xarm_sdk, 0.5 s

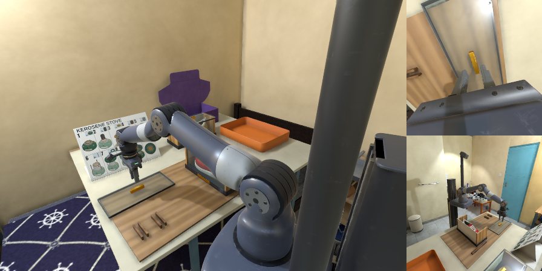R 715 -82 876, 0 0 -100, 97 -26 0, 32. Base. Camera -65 440 1480, 53 -74 -41, -83 -56 -4
arm.set_servo_cartesian([714.7, -81.8, 875.5, 179.9, 0.1, 74.9])
arm.set_gripper_position(244)
base.move(0.0, 0.0, 0.0)

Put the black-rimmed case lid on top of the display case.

arm.set_servo_cartesian([716.2, -83.6, 821.4, 179.8, 0.0, 75.0])
base.move(-0.2, -0.2, 0.0)
